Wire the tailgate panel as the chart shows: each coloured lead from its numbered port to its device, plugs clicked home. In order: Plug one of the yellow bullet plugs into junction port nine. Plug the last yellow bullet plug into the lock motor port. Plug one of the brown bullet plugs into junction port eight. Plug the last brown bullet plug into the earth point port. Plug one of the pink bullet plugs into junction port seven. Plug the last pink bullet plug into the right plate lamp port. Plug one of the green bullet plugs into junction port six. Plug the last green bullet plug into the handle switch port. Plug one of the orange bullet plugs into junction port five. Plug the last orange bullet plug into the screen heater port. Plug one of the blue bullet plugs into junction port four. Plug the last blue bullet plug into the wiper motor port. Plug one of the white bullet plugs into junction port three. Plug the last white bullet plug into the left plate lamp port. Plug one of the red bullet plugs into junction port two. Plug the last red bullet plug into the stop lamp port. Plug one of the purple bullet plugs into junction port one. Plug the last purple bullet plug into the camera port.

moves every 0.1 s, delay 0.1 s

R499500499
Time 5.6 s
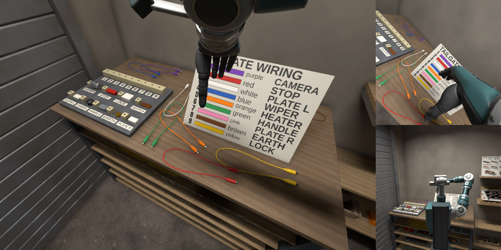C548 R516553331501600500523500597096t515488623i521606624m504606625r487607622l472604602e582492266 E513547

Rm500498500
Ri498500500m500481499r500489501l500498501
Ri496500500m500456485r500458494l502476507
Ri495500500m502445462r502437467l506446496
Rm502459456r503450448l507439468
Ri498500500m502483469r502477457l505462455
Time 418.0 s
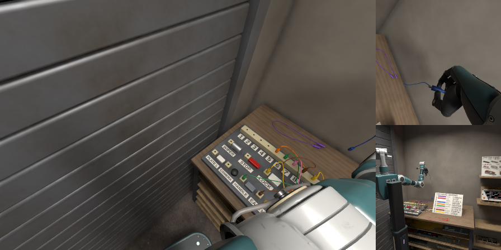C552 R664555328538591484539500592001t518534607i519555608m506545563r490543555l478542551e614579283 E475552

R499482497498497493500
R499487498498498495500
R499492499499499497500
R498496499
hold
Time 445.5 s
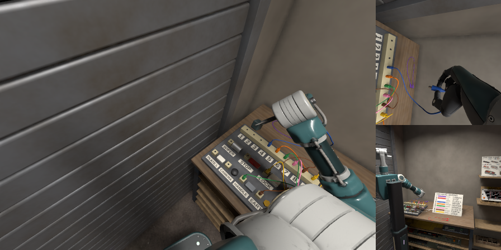C552 R599610340573568491513500599002t518534606i520556608m506546562r490543555l478542550e605608260 E475552

R457537517499499494500t502511494i501490494
R455540518499499494500t502513493i501488493
R456541518499498493500t502515492i500487492
R458542518499498492500t502516490i500485490
R461544518499499492500t503518489i503484489
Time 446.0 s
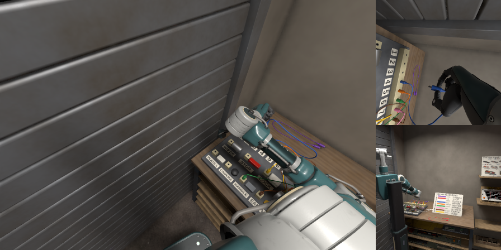C552 R579629349581558491511500599001t518534606i520556608m506546562r490543556l478542551e594614275 E475552

R465544518499499492500
R471542517499499493500i503484490
R479538513499500494500
R485533508500500496500
R492527504
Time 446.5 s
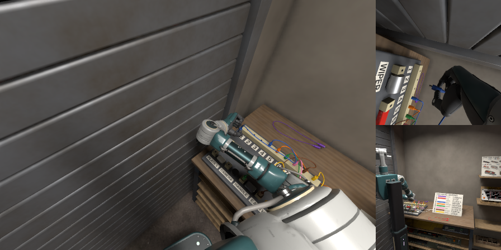C552 R564650358588546490510501599001t518535606i519556608m506546562r490543556l478542551e578624281 E475552

R497520501
R499512499t502513493i503488493r500500499
R499507498t501509496i502492496
Rt501508496i502493496
hold
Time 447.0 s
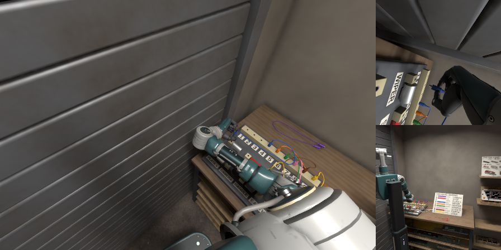C552 R563658359589545491510500600001t519534606i519556608m506546562r490543555l478542551e575625281 E475552

R500499499
hold
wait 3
R500498498
hold
hold
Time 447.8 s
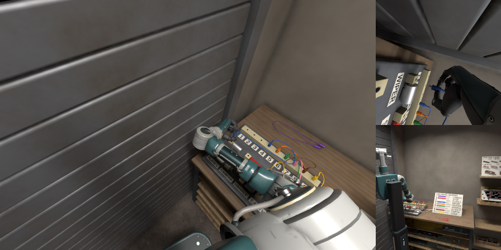C552 R563658359589546491510500600002t519534606i520556608m506546562r490543555l478542550e576625280 E475552

R500499499500500499500
hold
R499502499501500499500
R498508499503500497500
R497514499504500495500
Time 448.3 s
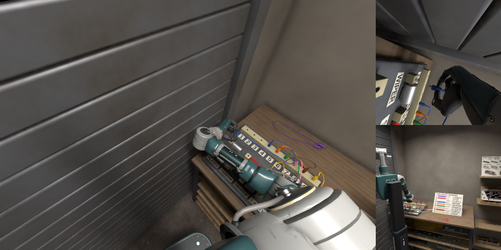C552 R563659359590544492510498600002t519534606i520556608m506546562r490543555l478542550e575625280 E475552

R497517500505500494500
R497516500505500495500
R498514500
R499511499
R500508498
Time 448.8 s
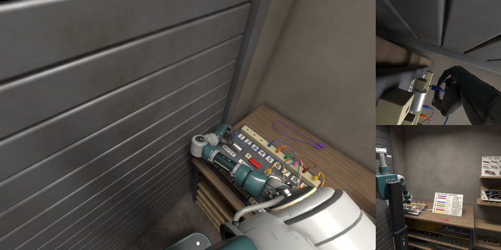C552 R562666359592538494509492599002t519534606i520556608m506546562r490543555l478542550e571627280 E475552

R500507498
R500507498
R499506499i500491495
Rt502510495i501489494
Rt503512494i502488493
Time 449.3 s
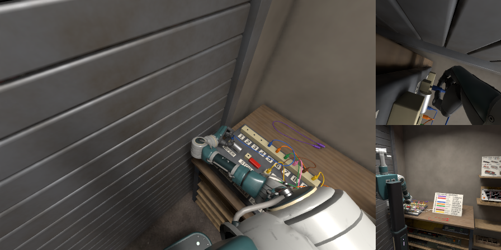C552 R562669360592538495509492599001t517535606i519556608m506546562r490543555l478542550e570628281 E475552

Rt503514493i502486492
Rt503516491i502485490
R500502498t504517490i504484490
R501502497503500502500e504498500
R501503497505500503500
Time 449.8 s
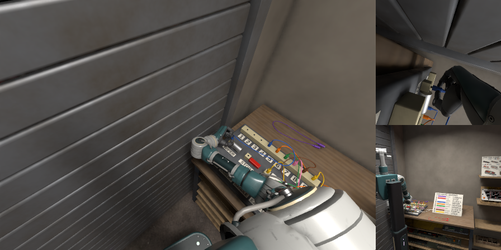C552 R562669360592540496509489599001t517535606i519556607m506546562r490543555l478542550e571628280 E475552

R501505497505500503500
R500506498503500502500
R500508498
R500509499
R500510498500500500500
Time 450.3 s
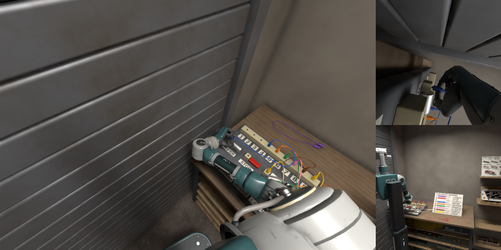C552 R562671360591542498510485598001t517535605i519556607m506546562r490543555l478542550e571628280 E475552

R500508498t503517491
R500507498
hold
hold
hold
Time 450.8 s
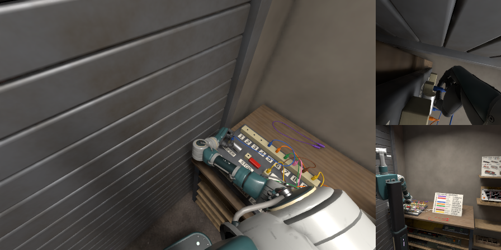C552 R563671360591542498510484598001t515535605i519556608m506546562r490543555l478542550e571628280 E475552

hold
R500504497t503510495i502489494
R500503498500500499500t500502499i500498499
R500501499t500499500i500501500
R500499499t500498500i500501500
R500497499t501497500i500501500
R500496499t501497500i500502500
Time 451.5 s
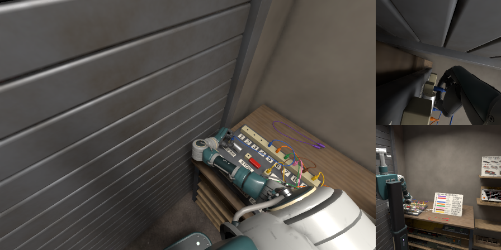C552 R562671360591542498510485598003t514534605i518558608m506546562r490543555l478542550e571628279 E475552

R498493498t501493501i499508500m500499503r500498502l500499502
R497489497t502494501m500499506r500499504l500499503
R499483493500501501500t502497501i499505500r500498507l501498506
R502477489500502503500t502501500i500501500m500500506l500499503
R508470481500504508500m500500505
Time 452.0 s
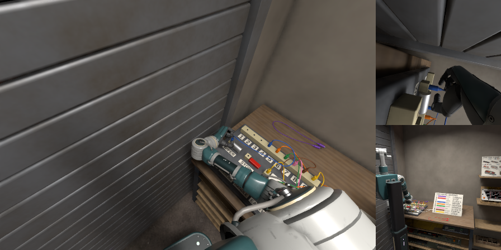C552 R562666358590543497511485598013t516527606i517566608m506544568r490541561l478540555e574627278 E475552

R514466474500508513500m500499505r500500502l500500502
R516465475501511519500r500500502e517498481
R514467480502514523500r500500502e498508476
R512469486504516524500m500500501r500500502l500500502e477518474
R510471488505517523500e461522477
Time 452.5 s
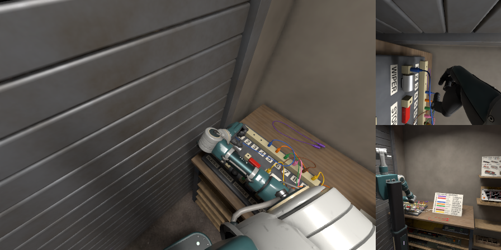C552 R568650347571568484532489594011t517529606i518566608m506543574r490540565l478540558e576629267 E475552

R510474490507518521500e451521486
R510476491508519520500l501499501e446517496
R509479491508522517500e456510507
R508481492509524514500
R508483494509525511500e473501518
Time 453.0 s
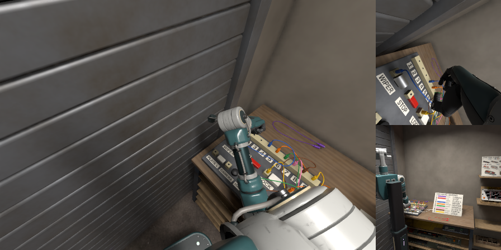C552 R572638342531592476568496573011t517529606i518566608m506543574r490540566l479539560e554636266 E475552

R508485495509526509500e473499520
R506488495508527508500e476497521
R505490495507528506500e472496521
R505491496507528504500e465494522
R505493496506529502500e462491523
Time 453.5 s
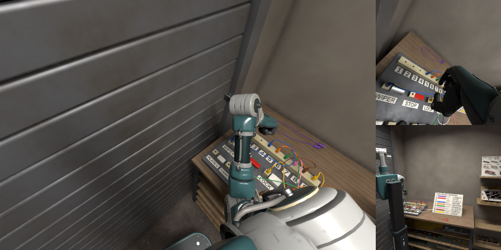C552 R574633341509598481593499537011t517529606i518566608m506543574r490540566l479539560e538635276 E475552

R505494496505529501500e465489524
R506495496504529500500e469487525
R506496496503529500500e473485525
R506497496503529499500e475483525
R506496496503529499500e478481525
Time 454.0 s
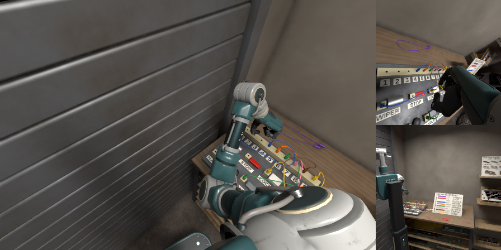C552 R577630340499599487599500485011t517529606i518566608m506543574r490540566l479539560e522628288 E475552

R506496495503529499500e481480526
R508496493503530499500e485479525
R509497490502529498500e488480524
R511497488502526498500e492482520
R511498487502522498500e496486517
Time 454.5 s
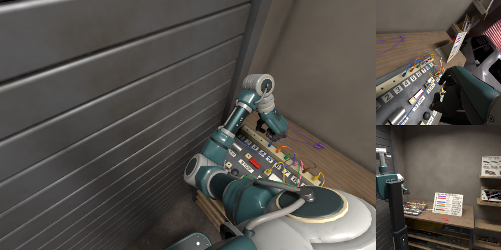C552 R581629337496600494579499438011t517529606i518566608m506543574r490540566l479539560e515618300 E475552

R509497489501516499500e499489513
R505498492501510499500e501493509
R502499496500505500500e501496505
R500500498500502500500
hold
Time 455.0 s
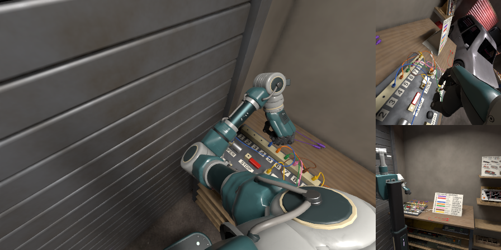C552 R585628334496600496564500423011t517529606i518566608m506543574r490540566l479539560e514615304 E475552

hold
B499500499
B493499490
B480496473
R501499496 B466494454
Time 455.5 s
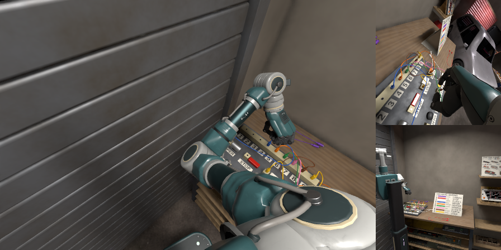C552 R585628333497600496564499423011t517529606i518566608m506543574r490540566l479539560e516614302 E475552

B455492440
B451492434
B451492435
B458493443
B468495457
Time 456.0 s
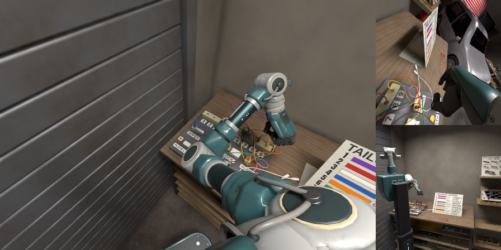C552 R584628334496600497563500423011t517529606i518566608m506543574r490540566l479539560e513615305 E475552

B483497476
hold
hold
hold
hold
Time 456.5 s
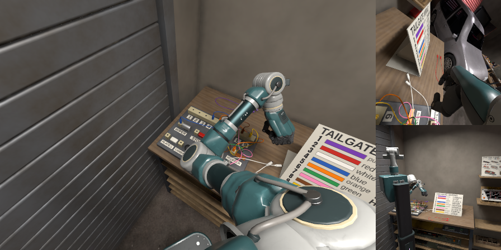C552 R584628334496600496564499423011t517529606i518566608m506543574r490540566l479539560e514614303 E475552

hold
hold
hold
hold
hold
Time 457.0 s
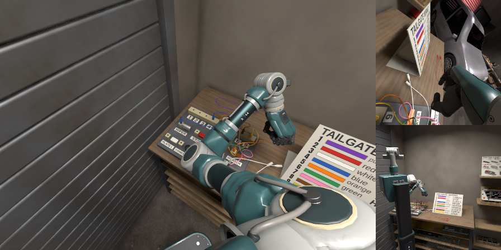C552 R585628334496600496563499423011t517529606i518566608m506543574r490540566l479539560e514615304 E475552

R502504499502504498500t500498500i500502500
R505510498503508496500e506506496
R507516498505512493500e509510493
R509521499506515491500e511512491
R511525500507519488500e513512490
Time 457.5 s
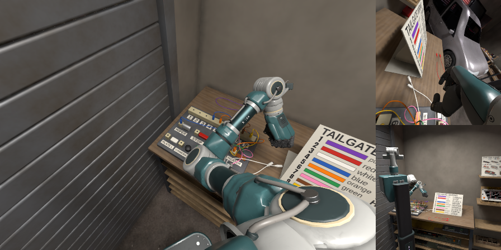C552 R588636334507600503548499412014t517527606i518568608m506543574r490540566l479539560e517618301 E475552

R513529501507522487500e512510492
R514532501506523486500
R515535501505524487500e504497505
R516539500503524487500e501488516
R516541501502525488500e506485521
